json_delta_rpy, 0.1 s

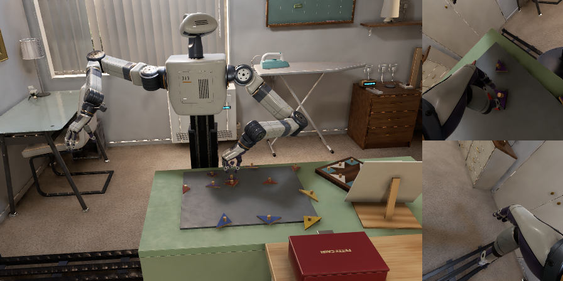R 320 -519 1021, 0 0 -100, 77 -64 0, 96, tips 15 -12 123, 21 106 124, 4 106 125, -13 107 122, -28 104 102. L 379 159 906, 0 1 -100, 3 100 1, 12, tips 15 -28 124, 15 -66 125, 6 -43 74, -10 -40 66, -22 -39 60. Base. Camera 1745 164 1684, -91 -6 -42, -4 100 -4

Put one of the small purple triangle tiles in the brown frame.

{"left": {"position": {"x": -0.3, "y": 0.3, "z": -4.6}, "thumb": {"thumb_x": -0.1, "thumb_y": -1.1, "thumb_z": 0.0}, "index": {"index_x": 0.2, "index_y": 0.9, "index_z": 0.2}}}
